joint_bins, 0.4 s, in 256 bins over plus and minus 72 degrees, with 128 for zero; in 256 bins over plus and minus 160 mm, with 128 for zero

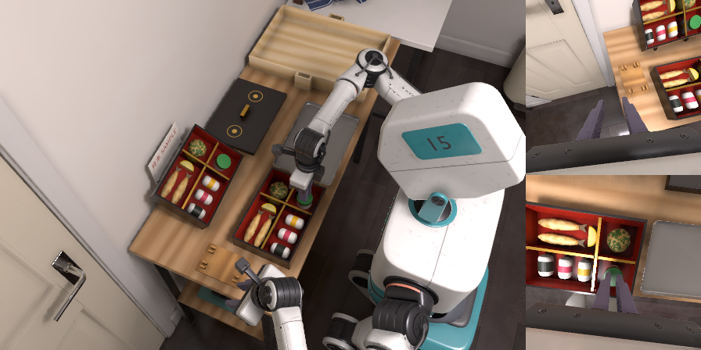R joints 99 28 -91 112 -82 89 85, 384 -73 60, 0 0 -100, -2 -100 0, 13. L joints 137 81 -118 137 -95 78 51, 413 297 139, 50 -5 -87, -10 -99 0, 40. Torso joints 271. Camera 168 577 1294, 25 -46 -85, -90 -43 -3

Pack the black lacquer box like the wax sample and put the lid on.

125 128 126 128 125 126 128 25 128 128 128 128 128 128 128 79 128
